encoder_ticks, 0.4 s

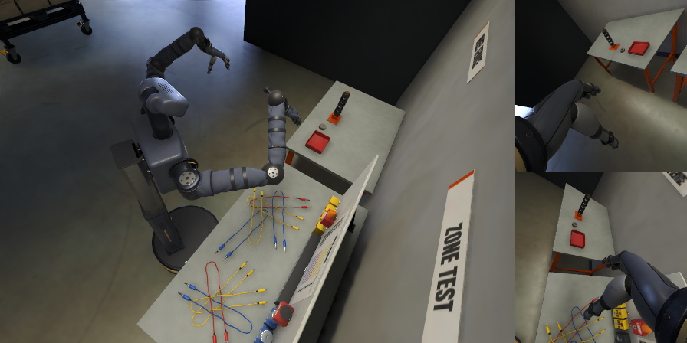R joints 100 27 -66 87 -115 98 -127, 612 -110 480, 0 0 -100, 100 0 0, 96, tips 15 -12 123, 21 106 124, 4 106 125, -13 107 122, -28 104 102. L joints 107 72 -64 105 86 -98 31, 482 380 509, 0 0 -100, -100 0 0, 96, tips 15 12 123, 21 -106 124, 4 -106 125, -13 -107 122, -28 -104 102. Torso joints 814. Base. Camera -32 -747 1311, 37 44 -82, 86 -51 11
3187,2356,1294,3032,744,3168,599,96,15,-12,123,21,106,124,4,106,125,-13,107,122,-28,104,102,3264,2870,1320,3237,3025,933,2397,96,15,12,123,21,-106,124,4,-106,125,-13,-107,122,-28,-104,102,814,0,0,2048

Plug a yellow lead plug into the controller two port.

3189,2359,1296,3042,746,3172,604,96,15,-12,123,21,106,124,4,106,125,-13,107,122,-28,104,102,3267,2875,1322,3244,3028,930,2399,96,15,12,123,21,-106,124,4,-106,125,-13,-107,122,-28,-104,102,814,62,0,2048
